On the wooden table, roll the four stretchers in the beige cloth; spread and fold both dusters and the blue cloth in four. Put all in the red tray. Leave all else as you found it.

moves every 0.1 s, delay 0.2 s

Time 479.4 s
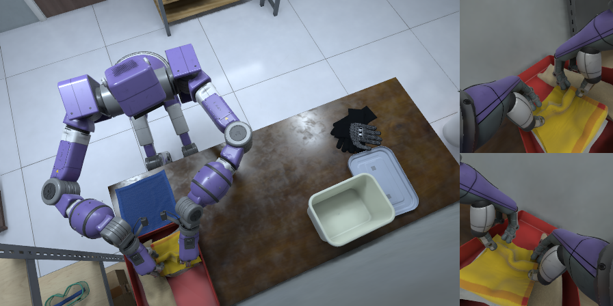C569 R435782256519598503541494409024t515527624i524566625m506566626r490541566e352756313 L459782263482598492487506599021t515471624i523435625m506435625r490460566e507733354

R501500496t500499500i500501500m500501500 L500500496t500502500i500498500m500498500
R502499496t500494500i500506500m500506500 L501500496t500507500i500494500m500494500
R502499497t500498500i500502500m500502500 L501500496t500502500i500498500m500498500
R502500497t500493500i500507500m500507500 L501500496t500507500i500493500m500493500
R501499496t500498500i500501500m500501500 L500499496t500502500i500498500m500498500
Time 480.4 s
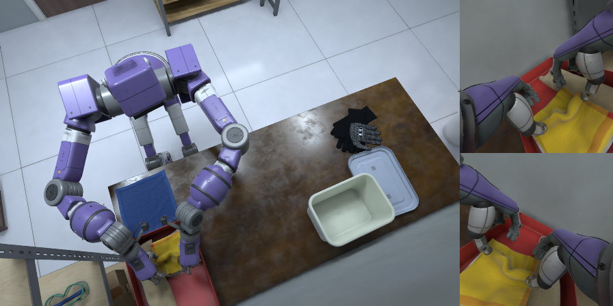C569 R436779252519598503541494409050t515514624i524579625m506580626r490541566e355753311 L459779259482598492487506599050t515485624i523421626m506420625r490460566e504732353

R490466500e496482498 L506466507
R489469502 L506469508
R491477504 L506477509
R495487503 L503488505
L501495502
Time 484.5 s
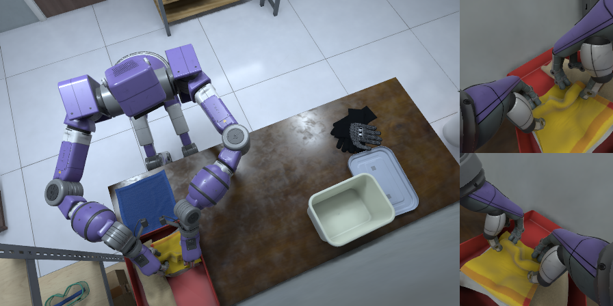C569 R437785258516598507554498416029t515526624i524569625m506569625r490540566e354757312 L459789264483598493475503597027t515473624i524432626m506432625r490460565e505735353

Rt500504500i500496500m500495500 L499500502t500496500i500506500m500504500
Rt500503500i500496500m500495500 L499500502t500496500m500504500
R500500501t500503500i500496500m500495500 L500500502i500505500m500505500
Rt500503500i500496500m500495500e498497500 Lt500496500m500505500
Rt500503500i500496500 L500500502t500496500
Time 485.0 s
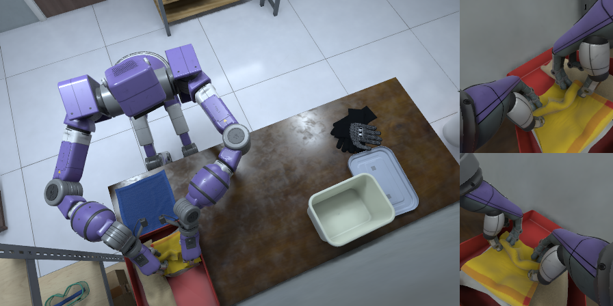C569 R437785258516598507554498416019t515529624i524564625m506562625r490540566e353757313 L459789265483598493475503597016t515469624i524439626m506438625r490460566e506735353

Rt499504500i500496500 Lt500498499i500503499
Lt500493498i499506498m500504498r500500498
Rt500503499m500497499r500500499 Lt501488496i499508497m500507497r500500497
Rt501508498i499496499m500494498r500500497 Lt501488496r500500497
Rt501513496i499494498m500492497 Lr500500497
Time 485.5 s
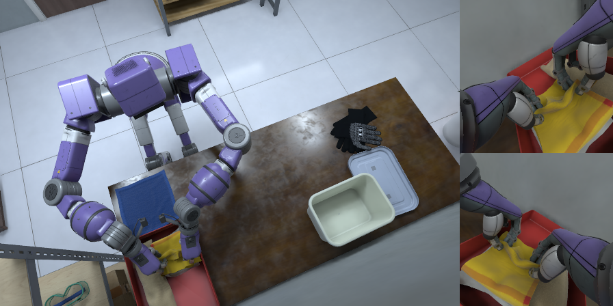C569 R437785258516598507554498416009t515534624i524558625m506558625r490540566e353756312 L459789265483598493475503597005t515464623i523445624m506443625r490460565e506735354

Rr500500497 Li499504499r500500497
Ri499495498m499494497r500500497 Lt501493498r500500497
Rr500500497 Lr500500497
Ri499495498r500500497 Li499505499m499504499r500499497
Rt501510497r500501497 Lt501492497
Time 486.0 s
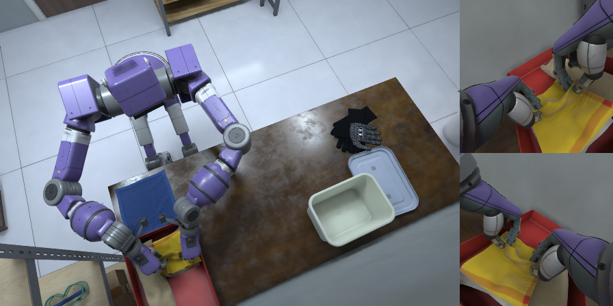C569 R437785258516598507554498416003t515538623i523557625m506555625r490540561e353756312 L459789265483598493475503597000t515460622i523446625m506445624r490460560e506735354

R500498500499500500500 L500498500i499506498m500505498r500499498
R500495500497500499500r500501497 L500494499498500499500m500505498r500499498
R500492500496500498500 L501490498495499498500e502491502
R501490499494500498500m500493498r500501498 L501488498493499497500t501491497r500499499e503493502
R501490498493500497500 L502488497493500497500r500499500e503495502
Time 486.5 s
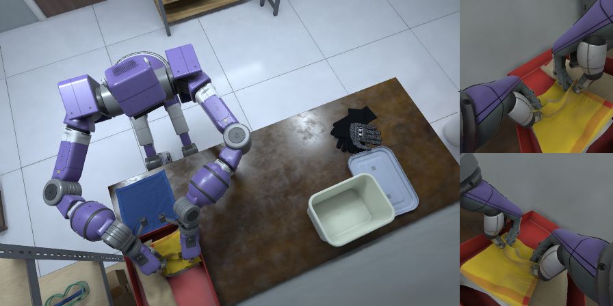C569 R437783258517598504554494416003t515538623i523557625m506555625r490542557e352756313 L459786265484598490475506597000t515460622i523447625m506446624r490458556e506734354

R501492497492500497500i499494498m500493497r500501499 L501491497493500497500e503499502
R501493495492500497500 L502492496492500497500i499506498e503499502
R502495495492500497500t501511496 L502494495491500497500e503501502
R503496494491500497500m499493497 L503494494491500497500e502502501
R503497493491500497500 L503496493491500497500e502501502
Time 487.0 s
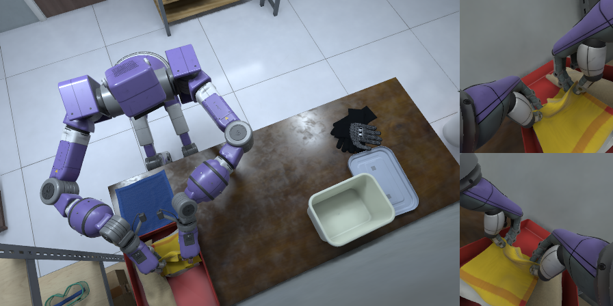C569 R438779256522597492554481418002t516538623i523556625m506555625r490543556e349757313 L460782263490597478475519595000t515460622i524447625m506446625r490457556e508732355

R503498492491500497500 L503497492491500497500m500505498e501504501
R503498491491500497500 L503498491491500497500e501505501
R503500492492500497500 L503500492493500498500
R503500493494500498500 L503499494494500498500t501490497
R502499495496500499500 L502499496
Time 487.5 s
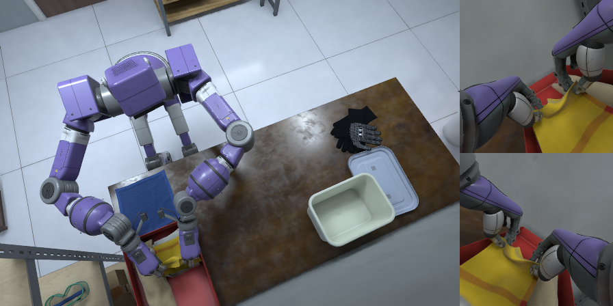C569 R440777251526594477552466422002t516538623i523556625m506555625r490543556e348760315 L462780258495593463477535591000t515460622i524447625m506446625r490457556e508734355

L501500498498500499500
Li498507498m499506497
hold
hold
Lt501489496
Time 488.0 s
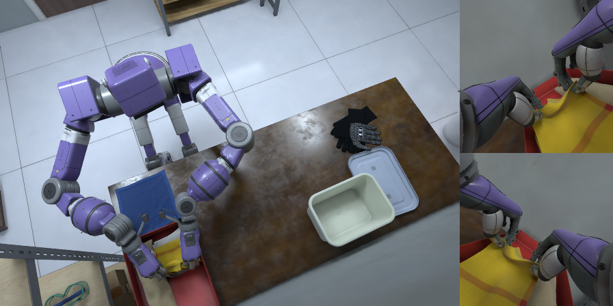C569 R440777250528592472552461424002t516538623i523556625m506555625r490543556e349760315 L463779256496591458477540589000t515460623i524447625m506446625r490457556e508735355

hold
R500501500
R500503498 L500502499
R501505497 L501505499
R502507496 L501508498
R502509496 L502508498500501501500
R501509496 L501508498
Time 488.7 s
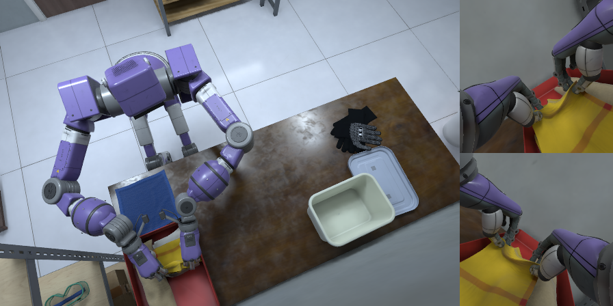C569 R441778249528592472552461424002t516538623i523556625m506555625r490543556e349761315 L463781256496591458478540589000t515460623i523447626m506446625r490457556e508736355

R501509497501500500500 L501508499
R501508498503501500500 L500508500503500501500
R500508500504501501500 L500507500505500501500
R499507501506501502500 L500506501506500502500
R499507502507501503500 L499506502507500502500
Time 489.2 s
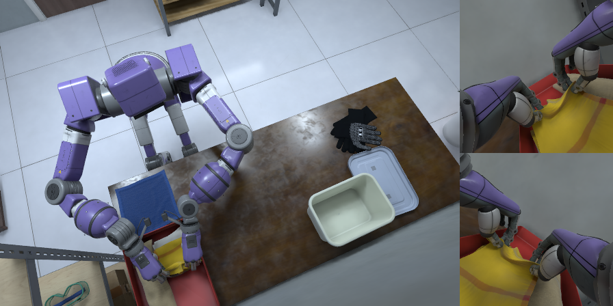C569 R441783247528593475551463422002t516538623i523556625m506555625r490543556e351762315 L463785256494592461478537590000t515460623i523447626m506446625r490457556e508738355

R499506503507501502500 L498505503507500502500
R499507504508501502500 L498505504508500502500
R498507504508501503500 L498505504508500503500e497493498
R498506503507501503500 L498505504508501503500
R498505503507501503500 L499505504508500502500
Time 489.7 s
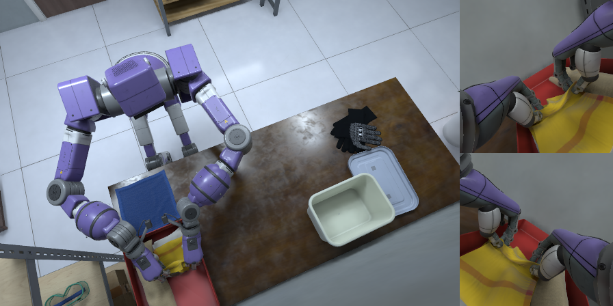C569 R440787249523597488551477417002t516538623i523556625m506555625r490543556e353761314 L462788258490596474476523594000t515460623i523447626m506446625r490457556e506736354

R498505503508500503500 L499505503508500502500
R499505503508500503500e504493497 L499504503507500503500
R499506503508500503500 L499503503507500503500
R499505504507500502500 L499503503508500502500
R498505504507500502500 L498503503507500502500
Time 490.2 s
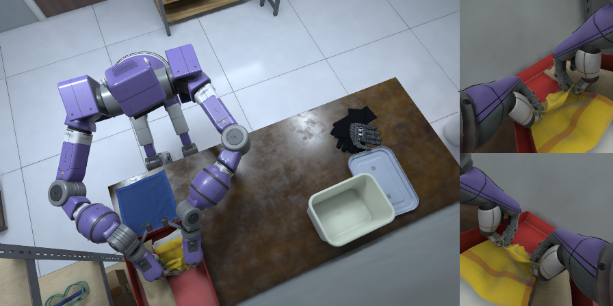C569 R439790251518598499551490415002t516538623i523556625m506555625r490543556e356758312 L462790260486598486476510597000t515460623i523447626m506447624r490457556e505735352

R498503502506500502500 L498503503506500502500
R499502501504500502500 L499502502504500501500
R500501501 L500502501502500501500
hold
hold
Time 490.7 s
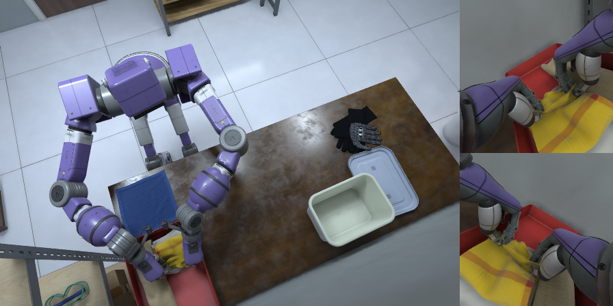C569 R439791253515598509552500414002t516538623i523556625m506555625r490543556e358758312 L461791261483598496476500597000t515460623i523447626m506447624r490457556e503735351

hold
R500500500 L500501500
R500497500 L499498500500500499500
R500493500499500499500 L499494500499500499500
R499489500498500499500 L499490501498500499500
R499485501497500499500 L500486501497500499500e503491502
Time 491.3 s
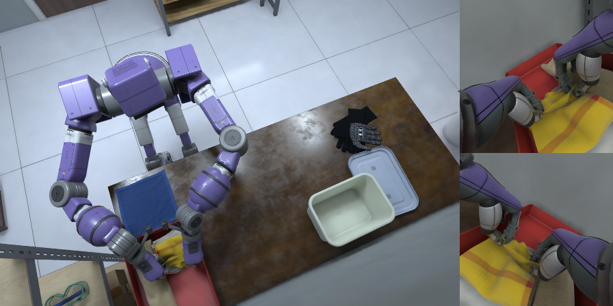C569 R439790253515598509552500414002t516538623i523556625m506555625r490543556e358757312 L461790261483598495476500597000t515460623i523447626m506447624r490457556e503735351

R500483501496500499500 L500483501497500498500e502488502
R500484500496500499500 L500484500497500498500e503489504
R500484500496500498500 L500485500496500499500
R500484500496500498500 L500485501495500499500
R500484501495500498500 L500485501495500498500
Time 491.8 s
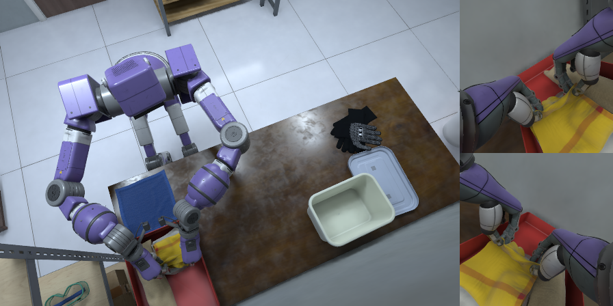C569 R438782253517598502551493415002t516538623i523556625m506555625r490543556e355755312 L461782261486598490476507597000t515460623i523447626m506447624r490457556e505730353

R500484501495500498500 L500484500495500498500
R500484500495500498500 L500484500495500498500
R500484500495500498500 L500485500494500498500
R500484500494500498500 L500486500494500498500
R500485500494500498500 L500486500495500498500
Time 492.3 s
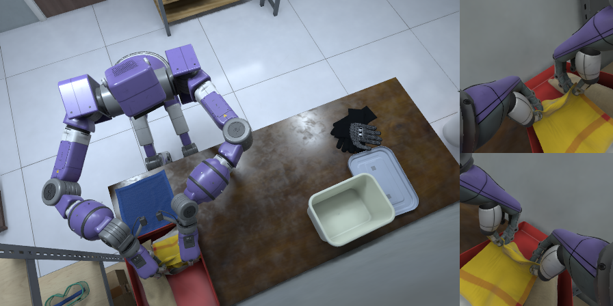C569 R439774253521598493551483416002t516538623i523556625m506555625r490543556e353753312 L461774261489597480476517596000t515460623i523447626m506447624r490457556e507727355

R500488500496500499500 L500488500496500499500
R500492500497500499500 L500491500497500499500
R500496500 Le501495502
hold
hold
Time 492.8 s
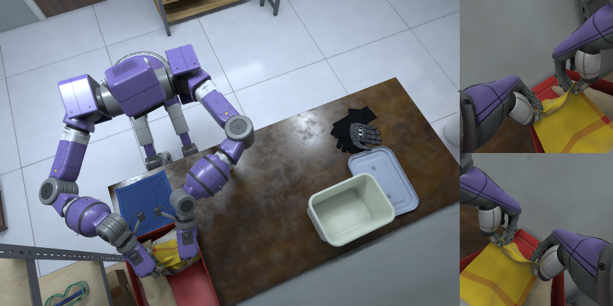C569 R439768253523596486550476417002t516538623i523556625m506555625r490543556e352753312 L461769261491596474477524594000t515460623i523447626m506447624r490457556e508725356

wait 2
R500500498498500500500 L501501498498500500500
R501501496497500499500 L501502496496500499500
R502502494495500498500 L502503494494500498500
R502503493493500498500 L503504493493500498500
R502504494492500498500 L503506493493500498500
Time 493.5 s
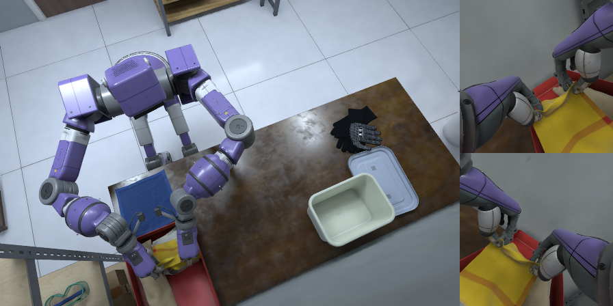C569 R439768252524596484550473418002t516538623i523556625m506555625r490543556e351754312 L461769260492595470477527593000t515460623i523447626m506447624r490457556e508726356

R502505495492500498500e495505503 L502507494492500497500
R502507495492500497500 L501507495492500497500
R501507496493500497500 L501507497492500498500
R501508499495500498500 L501508498494500499500
R501508499496500499500 L500509499496500499500
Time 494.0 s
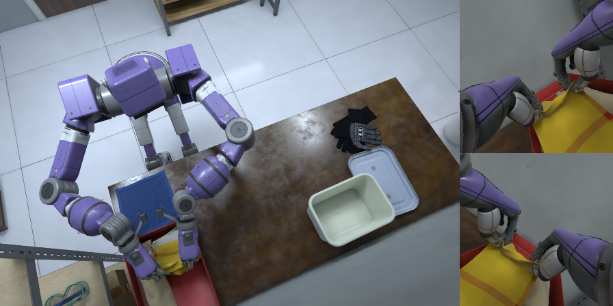C569 R440771248528591471549460422002t516538623i523556625m506555625r490543556e349757314 L463772256496590458479541589000t515460623i523447626m506447624r490457556e509731356

R500509499 L500510499
R500511499499500499500 L500511500499500499500
R500510500 L500510500e499503499
R499510501501500501500 L500510501501500500500
R498509503503500502500 L499509502503500501500
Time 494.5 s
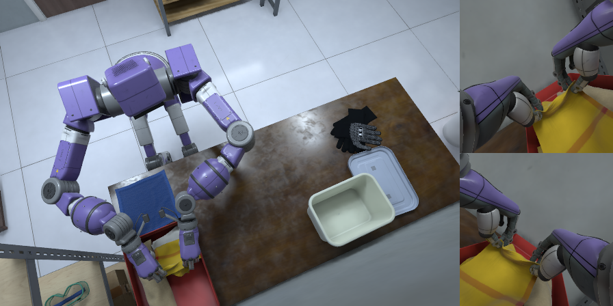C569 R441775248530589466548455425002t516539623i523556625m506555625r490543556e348761315 L463777256498588453479546586000t515460623i523447626m506447624r490457556e509735356

R498508504505500502500 L498508505505500502500
R498508506505500501500 L498508506505500502500
R498507507505500501500 L498507507505500502500
R498507507506500502500 L498507507506500502500
R498506506507500503500 L498506506507500502500
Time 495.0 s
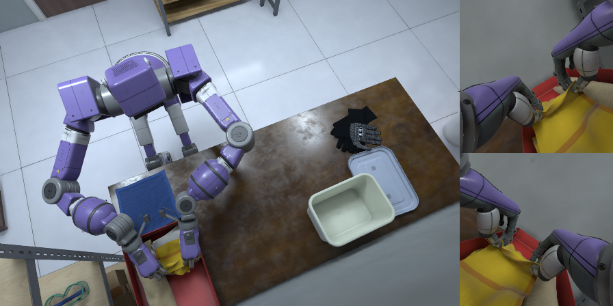C569 R440780250528592472549461422002t516538623i523556625m506555625r490543556e348762316 L462782258496591458478540589000t515460623i523447626m506447624r490457556e509735356

R498506506508500503500 L498506506508500502500
R498506506508500503500 L498505506508500503500
R498505507508500503500 L498504507508500503500
R498504507508500503500 L498504507508500503500e498492499
R498504506507500502500 L498504506508500502500
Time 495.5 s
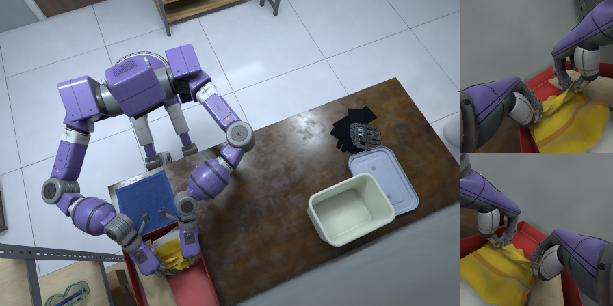C569 R438783254523596484551474418002t516538623i523556625m506555625r490543556e349760315 L461785262491595471477527594000t515460623i523447626m506447624r490457556e509734355

R498504505507500502500 L498504505508500502500
R498504505508500503500 L498505506508500503500
R498502505508500503500 L499503505507500503500
R499502505506500502500 L499501504505500502500
R499501503504500501500 L499500503504500501500
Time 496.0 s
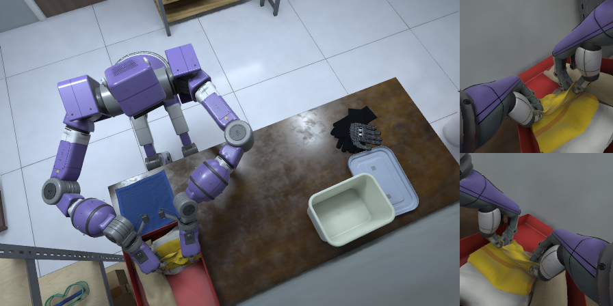C569 R437785257518598498551488415002t516538623i523556625m506555625r490543556e351758314 L459787265487598484476512596000t515460623i523447626m506447624r490457556e508732355

L499500501
R500500500
hold
hold
R500495501e498494498 L500494501
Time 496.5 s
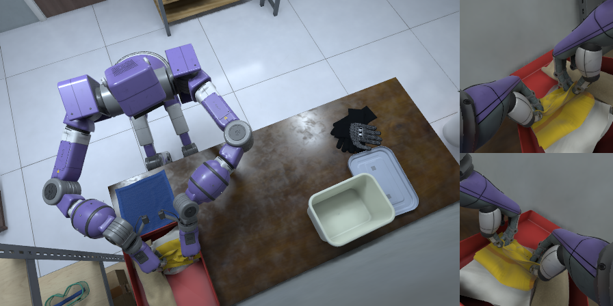C569 R437786259517598503551493415002t516538623i523556625m506555625r490543556e351758314 L459788267485598489476507597000t515460623i523447626m506447624r490457556e507731355

R499489502499500500500 L500487502499500500500
R498481503498500500500 L500479503
R499476504498500500500 L499475504498500499500e502486503
R499474504498500499500 L498473504498500499500e502484504
R499473503498500499500 L499472503498500499500e502485504
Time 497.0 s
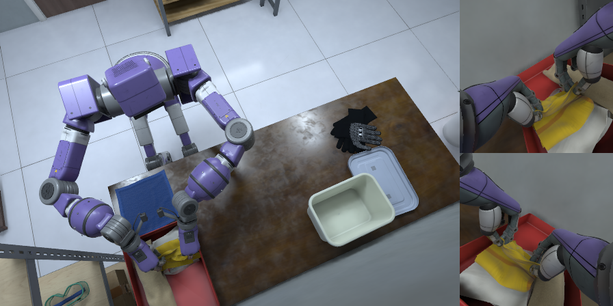C569 R436778260517598500551491415002t516538623i523556625m506555625r490543556e350754313 L459779268486598487476510597000t515460623i523447626m506447624r490457556e508728356

R499474503498500499500 L499472503498500499500e502484505
R499474503498499500500 L499473503498500499500
R499472503497500499500 L499471502497500499500
R499472503497500499500 L499473503
R499472502497500499500 L499472502498500499500
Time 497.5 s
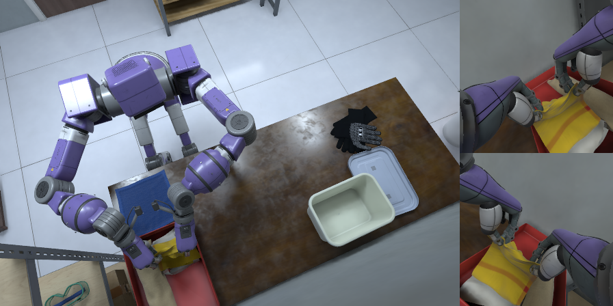C569 R436765261519598496552487415002t516538623i523556625m506555625r490543556e349749312 L458765269488598483476514596000t515460623i523447626m506447624r490457556e509720358

R499471502 L499472502497500499500
R499471502498500499500 L500472502497500499500e500486505
R500472501497500499500 L500472501497500500500e499485505
R500473501497500499500 L500472501497500499500
R500472500497500499500 L500472500
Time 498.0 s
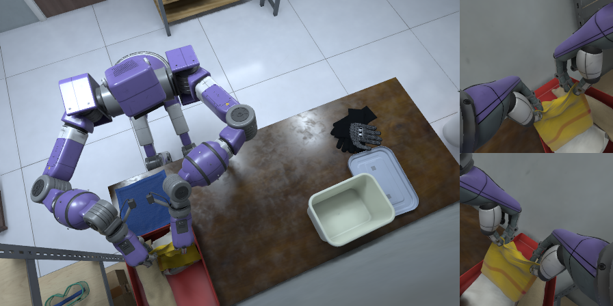C569 R435750262521597492551482416002t516538623i523556625m506555625r490543556e350743311 L458751270489597478476519595000t515460623i523447626m506447624r490457556e509713360

R500472500 L500472500498500499500
R501472500498500499500e504484499 L500472499497500499500
R501472499497500499500e504483499 L500472499497500499500
R500472499497500499500 L500472499497500499500
R500473499497500500500 L500472499
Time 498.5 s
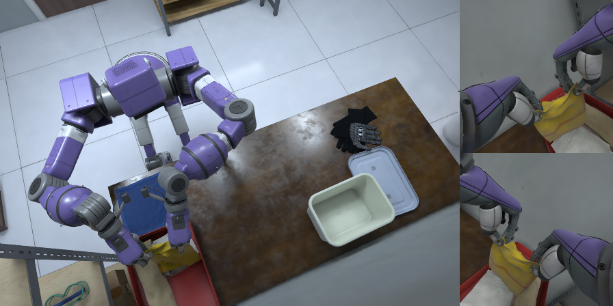C569 R436735262522597487551477417002t516538623i523556625m506555625r490543556e353735310 L458736269491596474476524594000t515460623i523447626m506447624r490457556e507707361

R501473498497500499500 L500473499498500499500
R501477499 L500478499498500499500e496489503
R500485499 L501485499e497492502
R500492499499500500500 L501492499499500500500e499496502
hold
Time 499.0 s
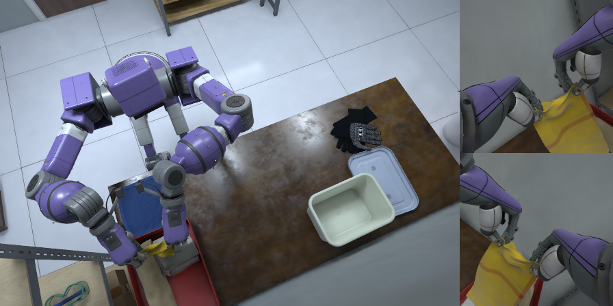C569 R436723261523596484551474418002t516538623i523556625m506555625r490543556e356729310 L458723269492595470477527593000t515460623i523447626m506447624r490457556e505702362

hold
hold
hold
hold
hold
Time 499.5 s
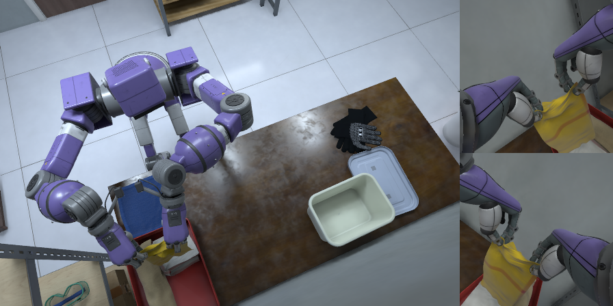C569 R436723261523596483551473418002t516538623i523556625m506555625r490543556e356729310 L458723269492595470477527593000t515460623i523447626m506447624r490457556e505702362

hold
hold
hold
hold
hold
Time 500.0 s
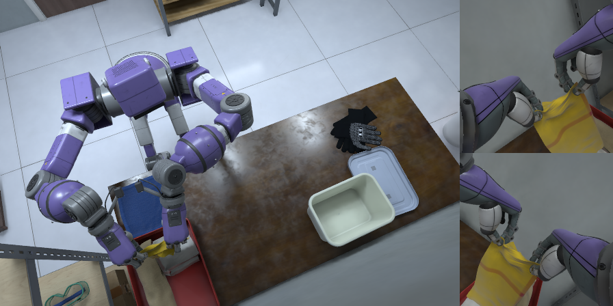C569 R436723261523596483551473418002t516538623i523556625m506555625r490543556e356729310 L458723269492595470477527593000t515460623i523447626m506447624r490457556e505702362

hold
hold
hold
hold
hold
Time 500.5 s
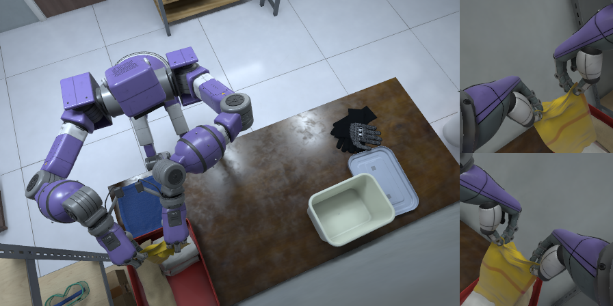C569 R436723261523596483551473418002t516538623i523556625m506555625r490543556e356729310 L458723269492595470477527593000t515460623i523447626m506447624r490457556e505702362

B500501500
B500504500
L500500500 B500509500
B500515500
B500521500
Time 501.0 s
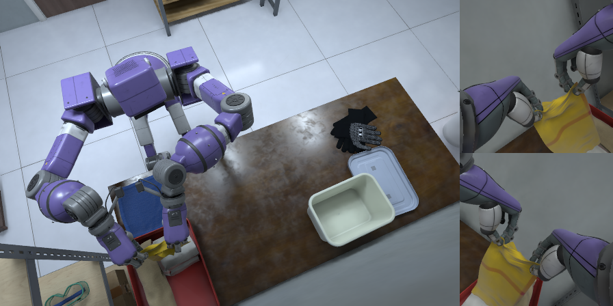C569 R437723261523596483551473418002t516538623i523556625m506555625r490543556e357729310 L460723269492595470477527593000t515460623i523447626m506447624r490457556e506702363

B500526500
B500529500
B500532500
B500534500
B500536500
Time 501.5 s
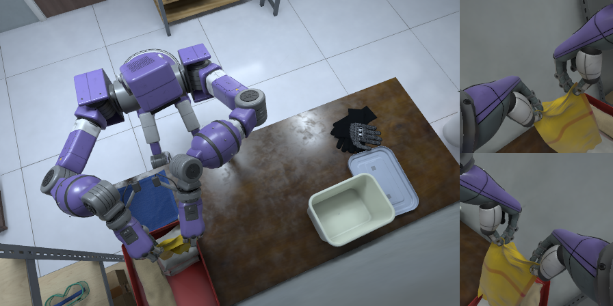C569 R452723266523596483551473418002t516538623i523556625m506555625r490543556e370729315 L474723274492595470477527593000t515460623i523447626m506447624r490457556e519702367

B500538500
B500538500
B500538500
B500536500
B500534500
